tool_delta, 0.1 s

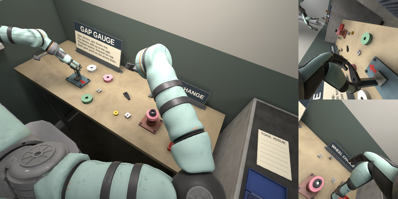R 73 412 395, 0 100 0, 55 0 83, 81, tips 13 -10 103, 18 89 104, 3 90 105. L -365 571 667, 23 91 35, -88 5 47, 50, tips 12 -8 104, 18 -73 105, 3 -68 105. Base. Camera 1507, 6 78 63, 100 -8 0

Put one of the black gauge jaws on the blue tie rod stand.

R500500500500500500500 L506501512500500500485t502492500i499508500m500500500
